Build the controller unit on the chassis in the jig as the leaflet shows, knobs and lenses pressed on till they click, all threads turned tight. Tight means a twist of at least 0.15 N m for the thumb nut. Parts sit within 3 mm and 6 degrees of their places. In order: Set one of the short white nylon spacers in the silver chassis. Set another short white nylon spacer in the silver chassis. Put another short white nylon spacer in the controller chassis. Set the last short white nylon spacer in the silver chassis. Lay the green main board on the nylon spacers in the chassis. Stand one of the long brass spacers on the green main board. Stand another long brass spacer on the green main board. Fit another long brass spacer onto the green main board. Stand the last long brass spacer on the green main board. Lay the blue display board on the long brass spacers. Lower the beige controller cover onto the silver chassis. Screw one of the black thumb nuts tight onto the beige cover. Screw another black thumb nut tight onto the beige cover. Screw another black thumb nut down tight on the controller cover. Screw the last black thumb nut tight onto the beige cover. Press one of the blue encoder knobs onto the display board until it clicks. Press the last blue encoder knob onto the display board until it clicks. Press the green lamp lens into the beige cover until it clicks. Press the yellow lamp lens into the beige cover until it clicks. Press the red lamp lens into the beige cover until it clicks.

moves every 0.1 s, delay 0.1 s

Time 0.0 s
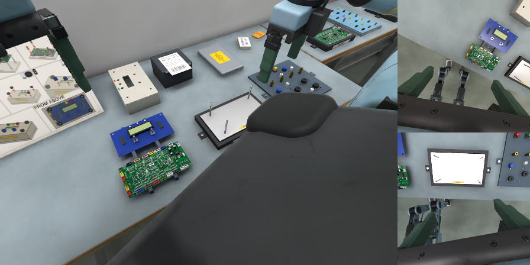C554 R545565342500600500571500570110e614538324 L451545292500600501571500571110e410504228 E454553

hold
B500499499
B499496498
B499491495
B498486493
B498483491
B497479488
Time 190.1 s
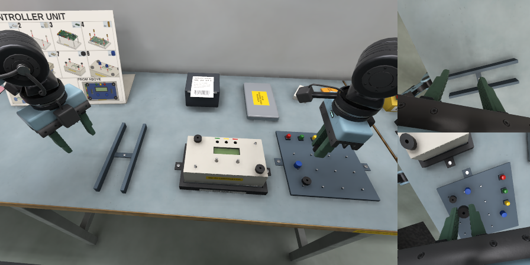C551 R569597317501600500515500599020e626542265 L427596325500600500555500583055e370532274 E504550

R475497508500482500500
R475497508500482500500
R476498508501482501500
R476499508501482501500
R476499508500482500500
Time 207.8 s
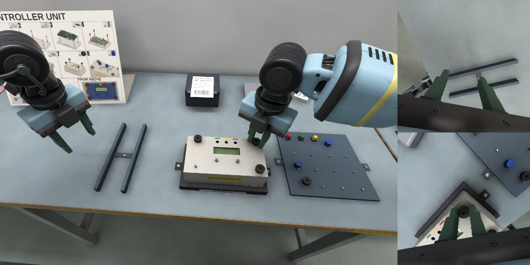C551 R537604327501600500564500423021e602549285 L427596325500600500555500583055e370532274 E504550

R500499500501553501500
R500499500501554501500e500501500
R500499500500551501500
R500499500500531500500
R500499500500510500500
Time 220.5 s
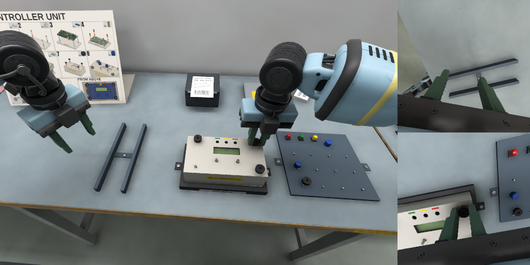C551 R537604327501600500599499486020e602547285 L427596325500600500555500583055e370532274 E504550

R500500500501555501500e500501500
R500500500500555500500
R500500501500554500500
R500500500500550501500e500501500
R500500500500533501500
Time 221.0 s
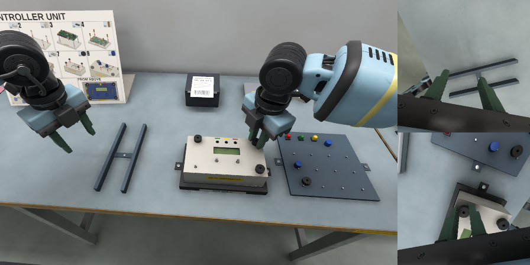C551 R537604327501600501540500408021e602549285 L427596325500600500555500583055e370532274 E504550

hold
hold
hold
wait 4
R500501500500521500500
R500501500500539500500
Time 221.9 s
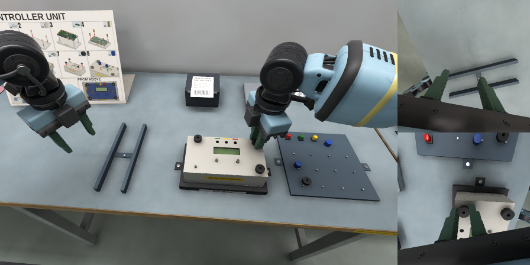C551 R537604327500600501518500402021e603549285 L427596325500600500555500583055e370532274 E504550

R500501500500529500500
hold
hold
hold
R500500500500500500510
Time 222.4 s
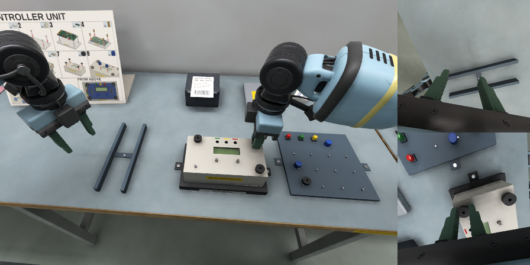C551 R537604327501600501485501401020e602550285 L427596325500600500555500583055e370532274 E504550

hold
hold
hold
R500500500500489500500
R500500500500468500500e499496501
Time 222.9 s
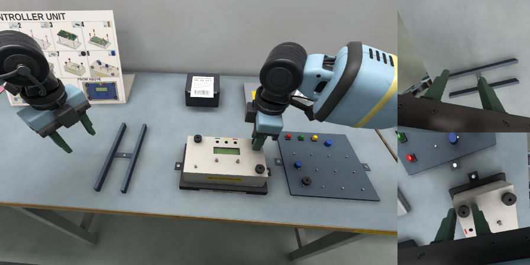C551 R537604327501600501487501401030e602550285 L427596325500600500555500583055e370532274 E504550

R500497500500466500500
R500491500501482500500
R502487499500494500500
R505487498500495500500
R511490494500491500500
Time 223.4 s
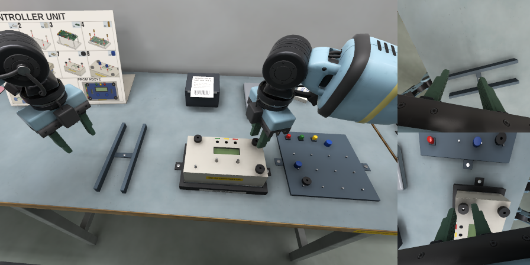C551 R538600327501600501525501403030e603547285 L427596325500600500555500583055e370532274 E504550

R519494489500487500500
R526497485500484500500
R530501483499483500500
R531505482499483500500e526499479
R532509481500483500500e527499476
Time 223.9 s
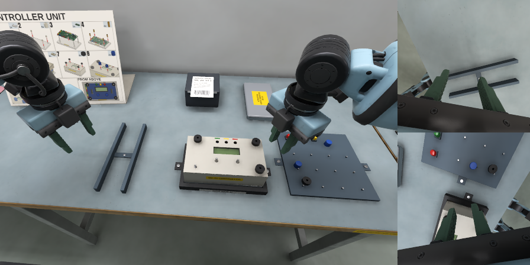C551 R550598319500600500550500414030e614546277 L427596325500600500555500583055e370532274 E504550

R532511481500482500500
R531514481499482499500
R528517484499483499503
R523520487499485500500
R516519491500489500500
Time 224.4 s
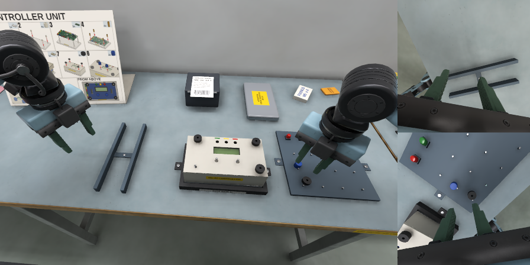C551 R567605310500600500576499435033e627548263 L427596325500600500555500583055e370532274 E504550

R508515495500494500500
R503510498
R501505500500499500500
hold
hold
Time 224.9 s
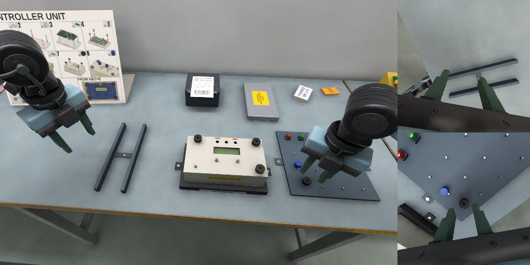C551 R570611308500600500582500442033e630551259 L427596325500600500555500583055e370532274 E504550

hold
R500504500
R500509500
R500514499
R501517500
R500515500
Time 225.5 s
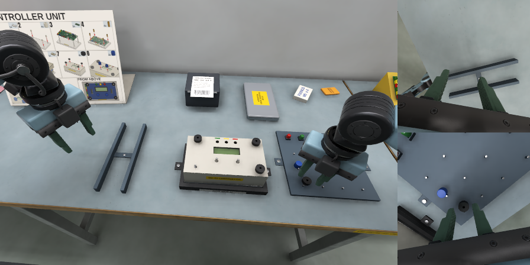C551 R571617307500600500581500442033e630553259 L427596325500600500555500583055e370532274 E504550

R500511500
R500507500
R500504500
hold
hold
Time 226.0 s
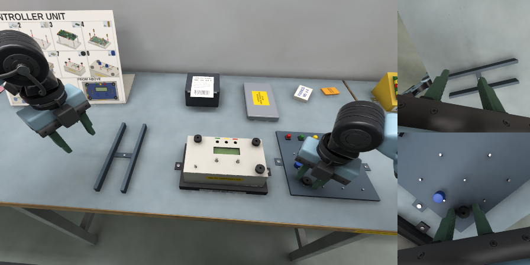C551 R571621307500600500581500442033e630555259 L427596325500600500555500583055e370532274 E504550

R500500500500501500467
hold
hold
hold
R500499500
R500494500e500494501
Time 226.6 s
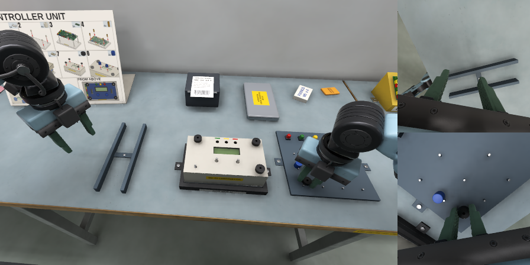C551 R571621307500600500581500441021e630555259 L427596325500600500555500583055e370532274 E504550

R499488500500499500500
R497482500500497500500
R495477500500494500500
R489475500500490500500
R483476500500486500500
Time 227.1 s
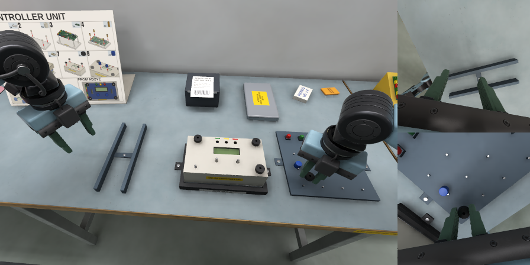C551 R569613307500600500584500445021e630551259 L427596325500600500555500583055e370532274 E504550

R479478501500483500500
R476481501500482499500
R474484501500483500500e484491519
R472487501500483500500
R471489501500482500500
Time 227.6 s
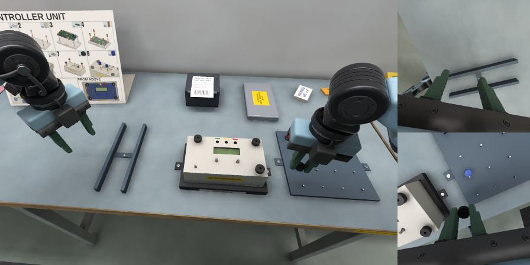C551 R556601308501600500597499477021e622546270 L427596325500600500555500583055e370532274 E504550

R470490501500482500500
R470491501500483500500
R469492501500482500500
R469494501500482500500
R469495501500483500500e476495517
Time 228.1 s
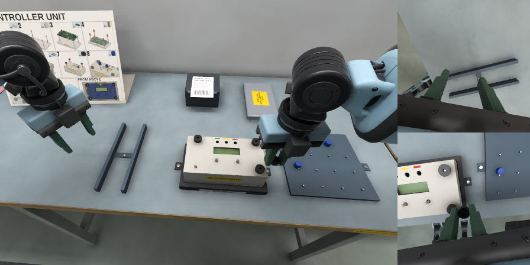C551 R541596308501600500600499508021e612545279 L427596325500600500555500583055e370532274 E504550

R469495501500483501500e474495516
R469496501500483501500e473497515
R469498501500482500500
R470499501500482500500
R471499501500483500500
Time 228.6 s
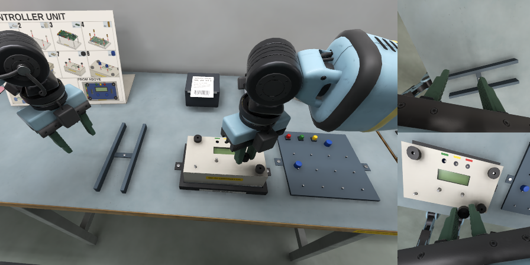C551 R524594309501600500591499541021e598543288 L427596325500600500555500583055e370532274 E504550

R471500501500483500500
R471501501500482500500
R472502501500482500500
R474504501500482500500
R476505501500483501500
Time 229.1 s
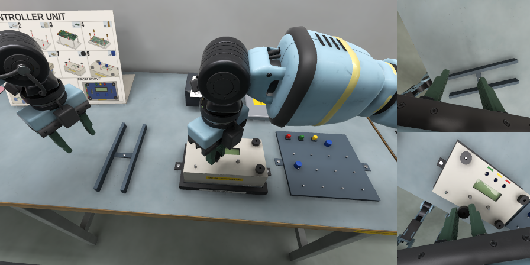C551 R508594310501600500572499569021e583544293 L427596325500600500555500583055e370532274 E504550

R481506500500485501500e484499503
R487506500501487500500e487499502
R491508501501492500500
R495510500500493500500
R498506500500477500500
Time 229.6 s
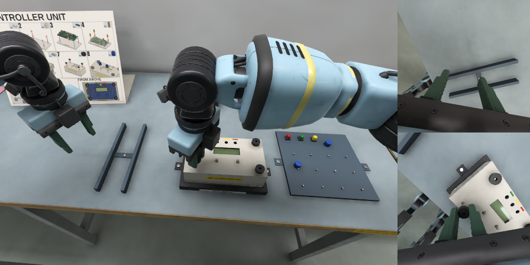C551 R498598310501600501552499585021e574545295 L427596325500600500555500583055e371532274 E504550

R500502500500458500500
R500500500500450500500e498497501
R500500500500448499500
R500500500500447499500
R500499500500447500500
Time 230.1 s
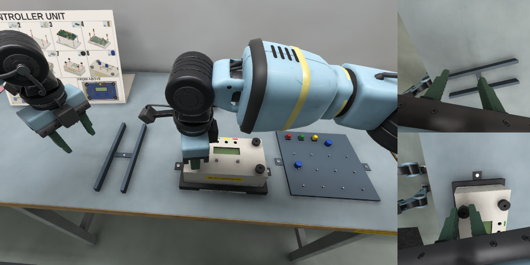C551 R498599310501600501481500598021e573545295 L427596325500600500555500583055e370532274 E504550

R500500500500448500500e500497500
R500500500500451500500
R500500500500470500500
R500500500500489500500
hold
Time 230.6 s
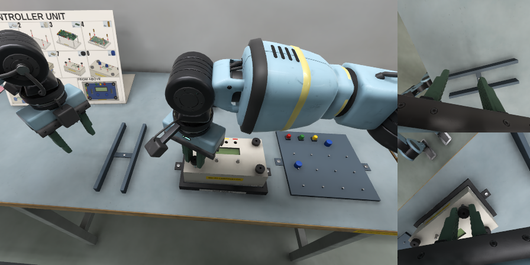C551 R498599310501600501413500549021e573545295 L427596325500600500555500583055e370532274 E504550

hold
R500503500
R500506500
R500508500499500500500
R500508500
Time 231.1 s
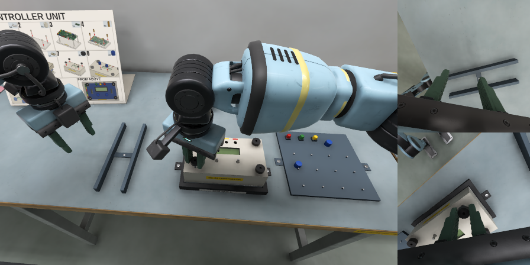C551 R498601310501600501412501548021e573546295 L427596325500600500555500583055e370532274 E504550

R500507499
R500506499
R500506500
R500503500
hold
hold
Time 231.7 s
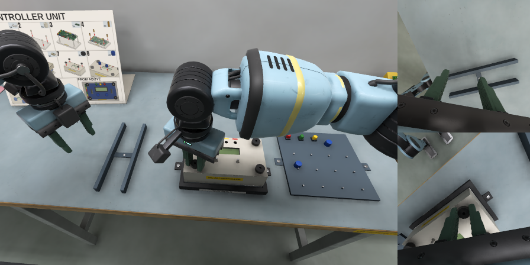C551 R498603310501600501412501548021e573547295 L427596325500600500555500583055e370532274 E504550

R500503500500523500500
R500503500500545500500e499500500
R500503500500552500500
R500503500500553500500
R500503500500553500500
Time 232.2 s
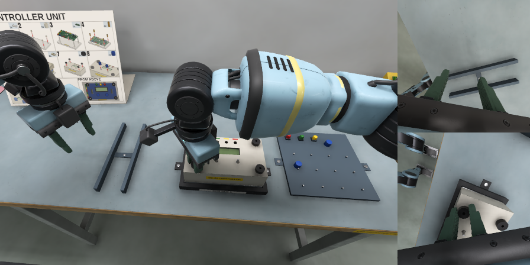C551 R498603310501600500457500590021e573547295 L427596325500600500555500583055e370532274 E504550

R500503500500554500500e500502500
R500503500500553500500
R500503500500553500500
R500503500500554500500
R500503499500554500500e499502500
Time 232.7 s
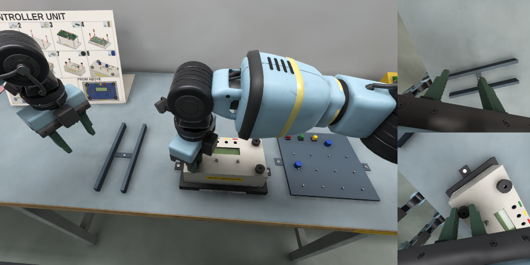C551 R498603310501600500554500584021e573549295 L427596325500600500555500583055e370532274 E504550

R500503499500554500500
R500503499500553500500
R500503499500553500500
R500503499500553500500
R500503499500553500500e499503500
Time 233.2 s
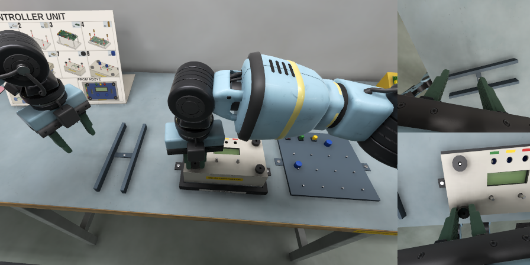C551 R498603310501600500600499499021e573551295 L427596325500600500555500583055e370532274 E504550

R500503499500554500500
R500503499500554500500
R500503499500553500500
R499503500500553500500e500504499
R499503500500550500500
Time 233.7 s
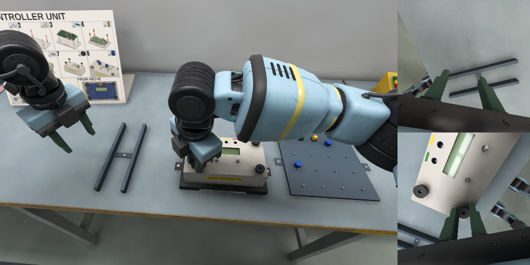C551 R498603310500600500552500415021e574553294 L427596325500600500555500583055e370532274 E504550

R499503500500532500500
hold
R499503500500502500500
hold
R499503500500500500510
R499503500500499500508
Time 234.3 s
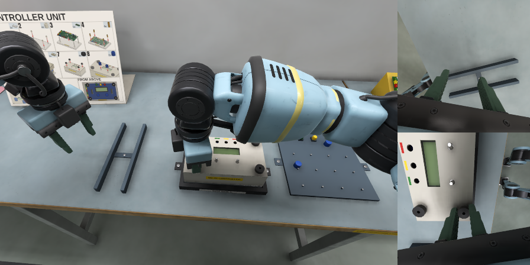C551 R498604310501600501517501401021e573554294 L427596325500600500555500583055e370532274 E504550

R500502500500495500500
R500500500500476500500
R500499500500457500500
R500500500500449500500e500493501
R500500500500446500500
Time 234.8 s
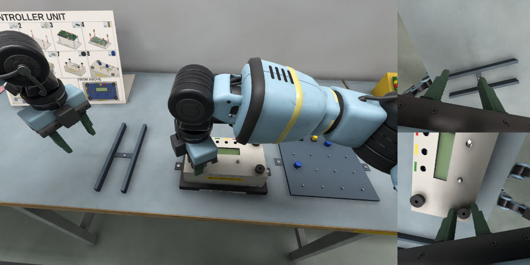C551 R498604310500600500550500413029e573554294 L427596325500600500555500583055e370532274 E504550

R500500500500447500500
R500500500500446499500
R500500500499447499500e499494501
R500500500499446500500
R500499500500446500500
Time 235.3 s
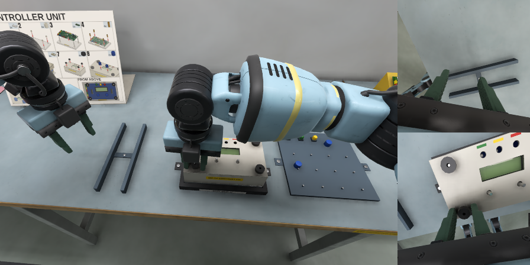C551 R498604310501600500600499497029e573551295 L427596325500600500555500583055e370532274 E504550

R500500499500447500500e501496500
R500500499499447500500
R500500500499447500500
R500500501500446500500e499494501
R500500501500446500500
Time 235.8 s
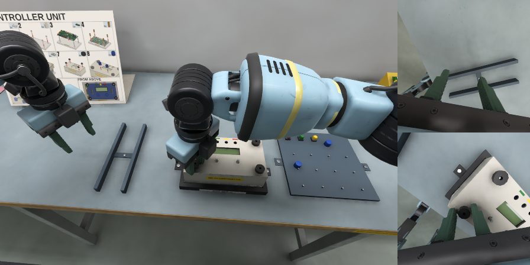C551 R498604310501600500545500589029e573549295 L427596325500600500555500583055e370532274 E504550

R500500500500446500500
R500500499500447500500
R500500500500446500500e500496500
R500500500500446500500
R500500500500447500500
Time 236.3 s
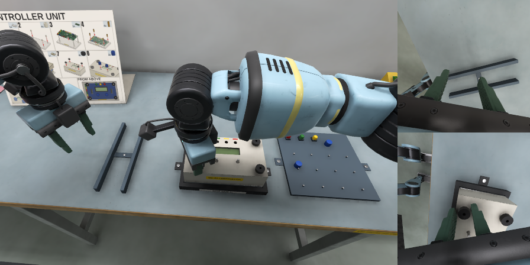C551 R498604310502600500455500589029e573548295 L427596325500600500555500583055e370532274 E504550

R500500500499447500500
R500500500500446500500e500496500
R500500500500446500500
R500500500500446500500
R500500500500446500500
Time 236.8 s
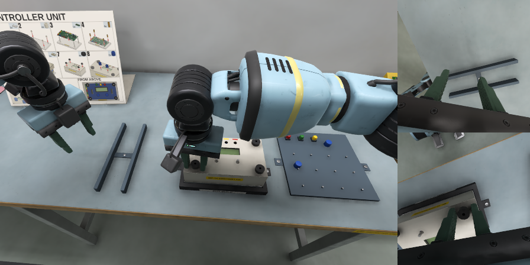C551 R498604310501600501400501509029e573547295 L427596325500600500555500583055e370532274 E504550

R500500500500446500500e501496500
R500500500500446500500
R500500500500447500500
R500500500500450500483
R500500500500470500500
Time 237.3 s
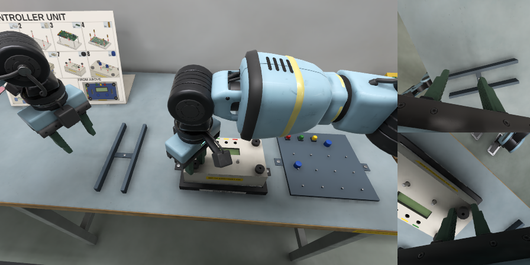C551 R498604310501600501441501419029e574546295 L427596325500600500555500583055e370532274 E504550

R500500500500495500500
R500500500500522500500e498497501
R500500500500544500500
R500500500500553500500
R500500500500554500500
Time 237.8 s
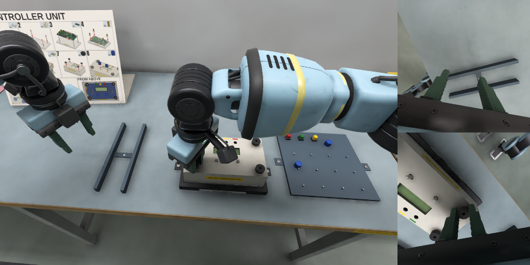C551 R498604310501600501427501432020e574546295 L427596325500600500555500583055e370532273 E504550

R500500500500553500500e499500500
R500500500500554500500
R500500500500554500500
R500500500500553500500e499501500
R500500500500553500500
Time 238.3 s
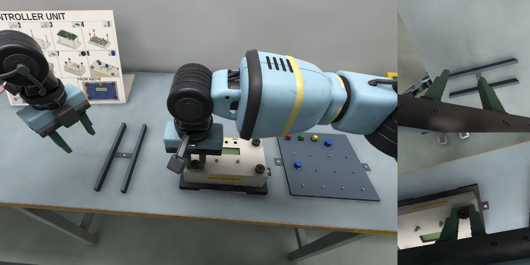C551 R498604310502600500404501527020e573547295 L427596325500600500555500583055e370532274 E504550

R500500500501553500500
R500500500501554500500e500501500
R500500500501554500500
R500500500501554500500
R500500500500554500500e500502500
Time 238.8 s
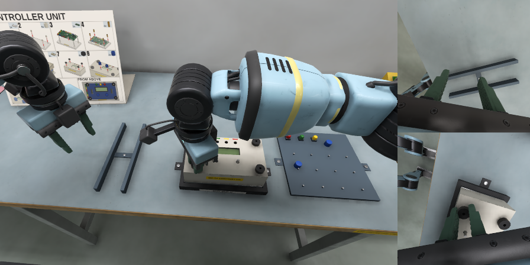C551 R498604310502600500463500593020e573548295 L427596325500600500555500583055e370532274 E504550

R500500500500554500500
R500500500501553500500
R500500500501554500500
R500500500501554500500e500501500
R500500500501553500500
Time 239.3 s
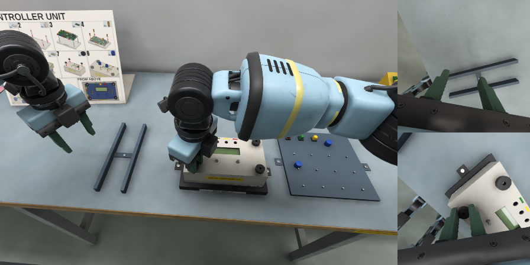C551 R498604310501600500568499573020e573550295 L427596325500600500555500583055e370532274 E504550

R500500500501554500500
R500500500500554500500e499501500
R500500500500554500500
R500500500500554500500
R500500500500554500500
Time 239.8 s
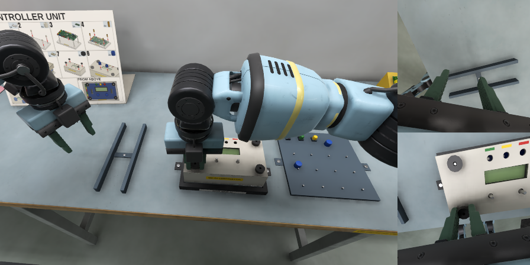C551 R498604310501600500600499490020e574551295 L427596325500600500555500583055e370532274 E504550

R500500500500554500500
R500500500501553500500e499502500
R500500500501553500500
R500500500500550500500
R500500500500531500500
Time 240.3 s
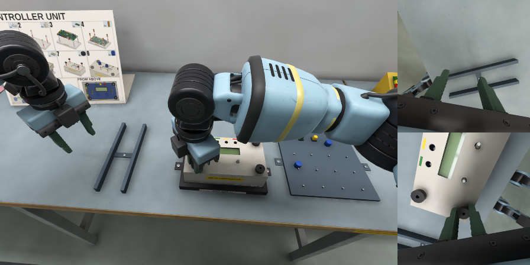C551 R498604310501600500543500410020e573554294 L427596325500600500555500583055e370532274 E504550

hold
hold
hold
R500500500500499500510
R500500500500495500508
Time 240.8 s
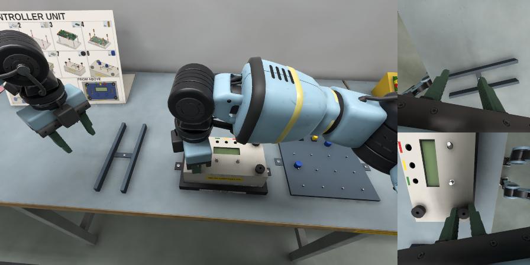C551 R498604310501600500517500401024e573555294 L427596325500600500555500583055e370532274 E504550

R500500500500476500500e500494501
R500500500500456500500
R500500500500448500500
R500500500500447500500
R500500500500446500500e499492501
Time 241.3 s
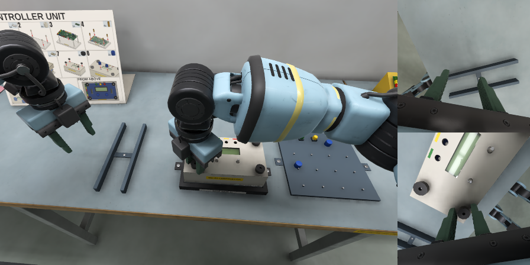C551 R498604310501600501574500433028e573553294 L427596325500600500555500583055e370532274 E504550

R500500500499447500500
R500500500499447500500
R499500499500446500500
R500500500500446500500e500496500
R500500500500446500500
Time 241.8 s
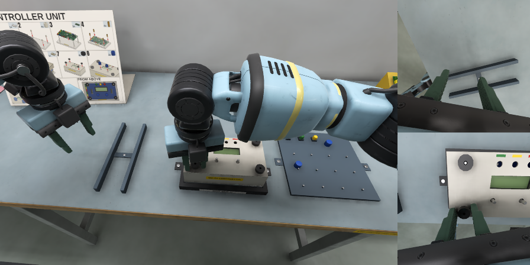C551 R498604310501600500596499529028e573551295 L427596325500600500555500583055e370532274 E504550

R500500500500447500500
R500500500500447499500e499495501
R500500500500446499500
R500499500499446500500
R500500500499446500500e500496500
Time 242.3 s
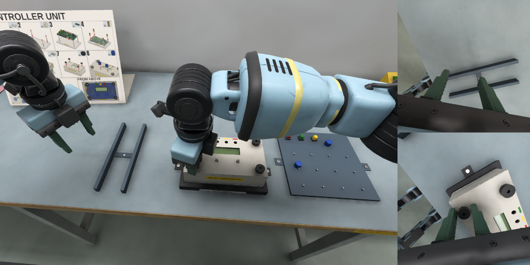C551 R498604310502600500525499597028e573549295 L427596325500600500555500583055e370532274 E504550

R500500500500447500500
R500500500500447500500
R500500500500447500500
R500500500500447500500e501497500
R500500500500446500500
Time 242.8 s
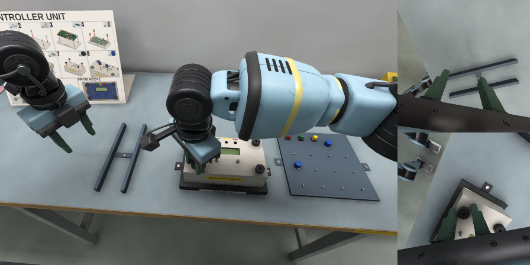C551 R498604310502600501431501572028e573548295 L427596325500600500555500583055e370532274 E504550

R500500500500446500500
R500500500499446500500e500496500
R500500500499446500500
R500500500500447500500
R500500500500447500500
